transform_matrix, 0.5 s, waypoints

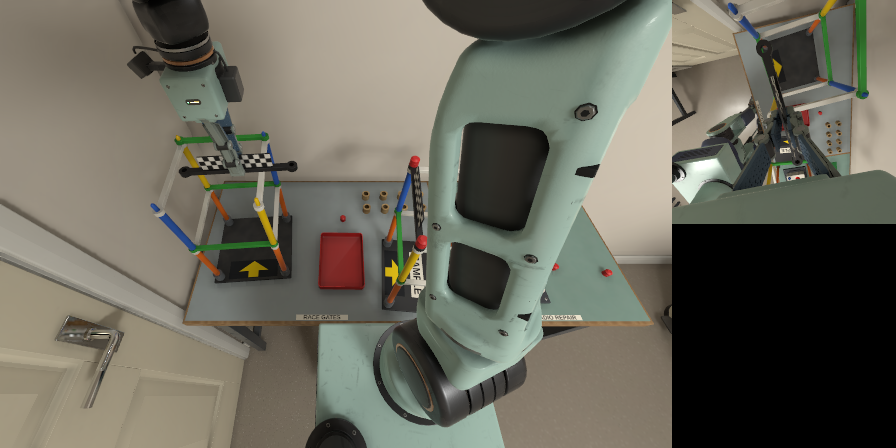R 355 318 447, 0 -1 -100, 100 6 0, 11. Base. Head 0 57. Camera -10 135 807, 54 0 -84, 0 -100 0
matrix: -0.063 0.998 -0.001 0.355 0.998 0.063 -0.006 0.318 -0.006 -0.001 -1.000 0.447; gripper: 0.011
base: 0.000 0.000 0.000
head: -0.002 1.002

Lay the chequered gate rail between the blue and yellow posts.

matrix: -0.071 0.997 -0.001 0.314 0.997 0.071 -0.007 0.389 -0.006 -0.001 -1.000 0.424; gripper: 0.000
head: -0.003 1.000
